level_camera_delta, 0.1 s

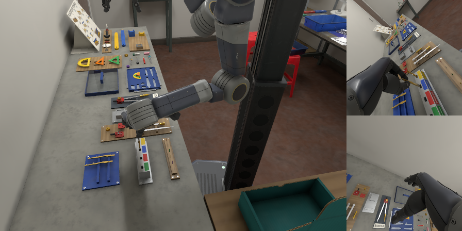R -181 231 906, 0 100 0, -100 0 7, 96, tips 15 -12 123, 21 106 124, 4 106 125, -13 107 122, -28 104 102. L -123 571 623, -15 98 11, 23 14 -96, 0, tips 15 -38 124, 16 -54 125, 6 -44 70, -10 -41 63, -21 -40 56. Base. Camera 700, 0 62 78, 100 0 0

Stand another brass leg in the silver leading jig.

L500508500t500498500i501503499m500500501r500500501l500500500 B500500500
